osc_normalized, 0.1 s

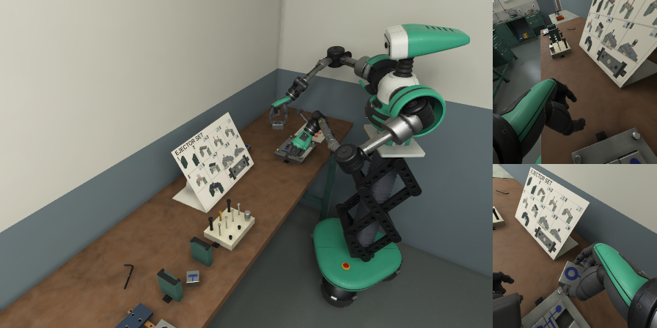R 507 -136 1050, 3 38 -93, 100 -2 3, 32, tips 15 14 124, 15 77 125, 6 45 63, -10 43 56, -22 42 51. L 450 -3 947, 36 -18 -92, -50 -87 -2, 25, tips 15 -19 124, 15 -75 125, 7 -43 74, -10 -40 66, -21 -39 60. Base. Camera 630 1294 1789, 2 -82 -57, -100 -3 0

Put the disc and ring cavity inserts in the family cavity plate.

[-0.078, -0.010, -0.105, 0.000, -0.005, 0.186, 0.65, 0.000, 0.000, 0.000, 0.000, 0.000, 0.000, 0.000, 0.000, 0.000, 0.000, 0.000, 0.000, 0.000, 0.000, 0.000, -0.006, 0.035, 0.006, 0.000, 0.000, 0.000, 0.48, 0.000, 0.000, 0.000, 0.000, 0.000, 0.000, 0.000, 0.000, 0.000, 0.000, 0.000, 0.000, 0.000, 0.000, 0.000, 0.000, 0.000, 0.000]
